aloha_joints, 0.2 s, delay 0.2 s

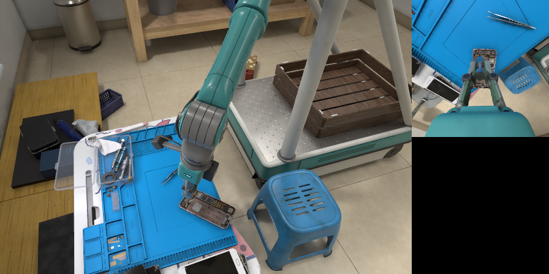R joints -50 42 30 -9 -73 95, 772 510 77, 11 -10 -99, -67 -74 0, 14. Camera 859 896 673, -21 -66 -72, -95 30 1
[-0.875, 0.741, 0.519, -0.159, -1.265, 1.656, 0.15]

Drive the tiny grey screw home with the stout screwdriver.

[-0.873, 0.628, 0.737, -0.143, -1.306, 1.177, 0.05]
